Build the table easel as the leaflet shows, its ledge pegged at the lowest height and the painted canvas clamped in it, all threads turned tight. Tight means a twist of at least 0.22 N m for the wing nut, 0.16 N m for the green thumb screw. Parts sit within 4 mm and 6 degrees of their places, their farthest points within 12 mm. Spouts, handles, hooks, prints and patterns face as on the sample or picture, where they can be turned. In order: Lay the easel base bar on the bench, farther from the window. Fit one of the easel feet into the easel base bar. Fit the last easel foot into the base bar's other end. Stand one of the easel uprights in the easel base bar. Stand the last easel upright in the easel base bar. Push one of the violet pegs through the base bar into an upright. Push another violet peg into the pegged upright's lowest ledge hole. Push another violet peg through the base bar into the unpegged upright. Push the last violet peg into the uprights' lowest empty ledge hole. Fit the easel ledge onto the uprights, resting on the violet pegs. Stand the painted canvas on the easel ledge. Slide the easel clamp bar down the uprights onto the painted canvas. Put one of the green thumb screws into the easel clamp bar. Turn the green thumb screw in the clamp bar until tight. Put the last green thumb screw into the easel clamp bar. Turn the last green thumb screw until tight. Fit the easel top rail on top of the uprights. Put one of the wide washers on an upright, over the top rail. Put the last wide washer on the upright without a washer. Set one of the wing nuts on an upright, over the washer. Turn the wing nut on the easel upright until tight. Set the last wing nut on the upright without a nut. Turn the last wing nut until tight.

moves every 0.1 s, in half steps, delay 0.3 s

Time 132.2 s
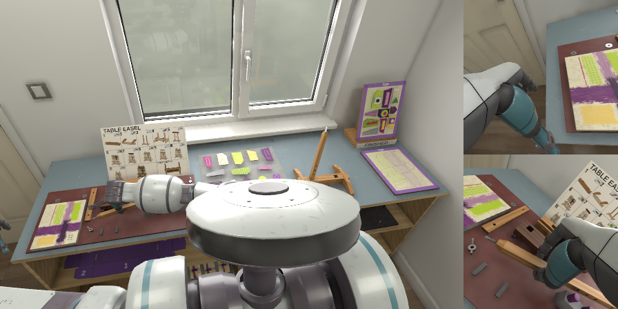C541 R374756447500600500458500591014t521542652i530576654m506578654e500692408 L270757406525597500552487416085t522514652i522372653m508445593e343664306

hold
hold
hold
hold
hold
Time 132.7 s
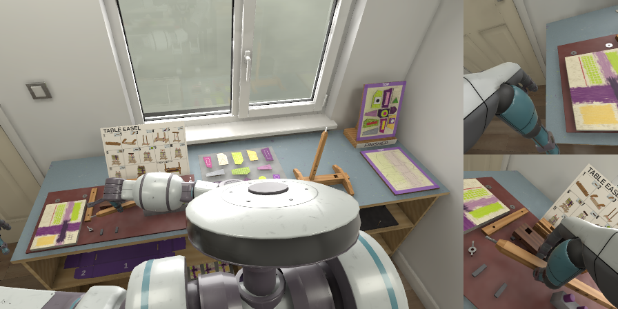C541 R374754447500600500458500591014t521542652i530576654m506578654e500691408 L270757406525597500552487416085t522514652i522372653m508445593e343664306

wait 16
Rt503529488i499477491m501490496
hold
hold
hold
hold
hold
R501478502502498499500
R503458503
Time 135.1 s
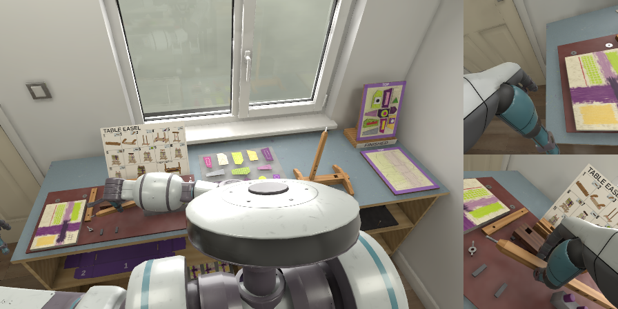C541 R374754447500600500458500591014t521542652i528576654m506577654e500691408 L270757406525597500552487416085t522514652i522372653m508445593e343664306

R502448501e506472516
R499458498e498464514
R496472499498502499500e495470509
hold
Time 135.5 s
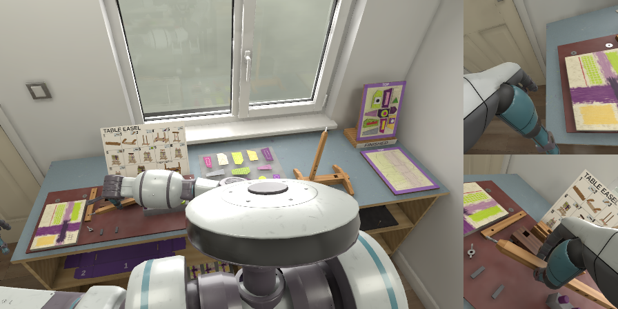C541 R375749447501600501457499590014t521542652i528576654m506577654e501690409 L270757406525597500552487416085t522514652i522372653m508445593e343664306

hold
hold
hold
hold
